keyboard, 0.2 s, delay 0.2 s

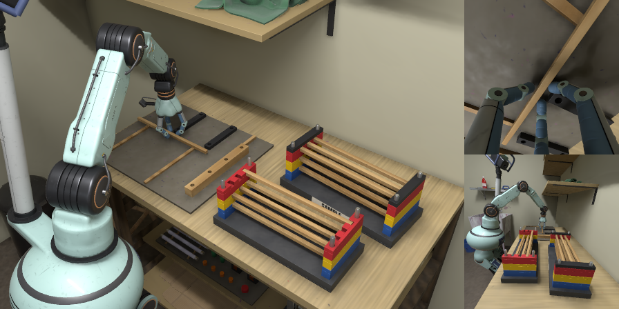R -257 1003 1430, 0 100 0, 64 0 77, 28, tips 0 -22 146, 19 10 146, -19 11 146. Base. Camera 1033, -2 61 79, 100 4 0

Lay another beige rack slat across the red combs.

> x10 thumb 0 2 0 index -1 -1 0 middle 1 -1 0
